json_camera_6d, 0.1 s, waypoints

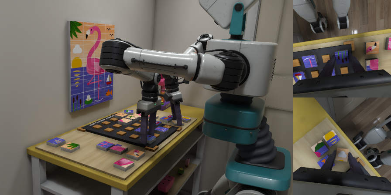R 160 123 1343, 18 94 28, 23 24 -94, 49. L 4 170 1082, -5 97 24, -47 18 -86, 55. Base. Camera 455, 6 -97 -24
{"right": {"position": [0.160, 0.123, 1.343], "rotation": [0.956, -0.238, 0.171, 0.228, 0.241, -0.943], "gripper": 0.049}, "left": {"position": [0.004, 0.170, 1.082], "rotation": [0.880, 0.158, -0.449, -0.473, 0.184, -0.862], "gripper": 0.055}, "base": [0.000, 0.000, 0.000]}

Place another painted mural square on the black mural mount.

{"right": {"position": [0.160, 0.101, 1.337], "rotation": [0.954, -0.237, 0.181, 0.239, 0.240, -0.941], "gripper": 0.046}, "left": {"position": [0.005, 0.149, 1.076], "rotation": [0.882, 0.158, -0.443, -0.467, 0.184, -0.865], "gripper": 0.055}, "base": [-0.001, 0.000, 0.000]}
